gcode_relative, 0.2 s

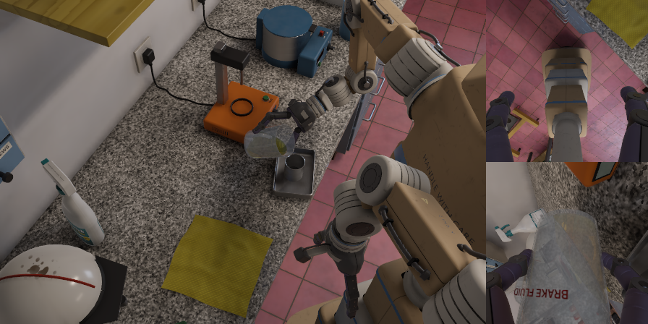R 240 -491 104, 90 15 -40, -43 35 -83, 76, tips 0 -47 146, 0 46 147. L 284 -15 302, 0 0 -100, 0 -100 0, 126, tips 0 75 146, 0 -74 147. Camera 551 275 1150, -18 -56 -81, -95 31 0

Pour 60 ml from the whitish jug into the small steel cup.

T1 G91 G1 X-0.8 Y-0.4 Z-0.4 A-0.6 B-1.4 C0.5 S61.3
